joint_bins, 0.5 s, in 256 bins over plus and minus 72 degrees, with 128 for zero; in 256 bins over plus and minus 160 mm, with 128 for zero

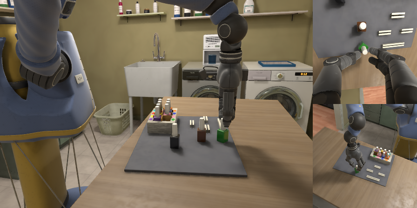R joints -32 130 28 100 -66 34 56, 733 -500 92, 4 13 -99, 29 95 13, 21, tips 0 -22 176, 15 21 178, -15 22 178. Torso joints 487. Base. Camera 506 -1176 348, 1 96 -29, 100 -2 -3

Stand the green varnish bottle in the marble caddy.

128 128 128 129 129 127 128 34 128 130 128 128 126 128 128 126 128 128 128 128 128
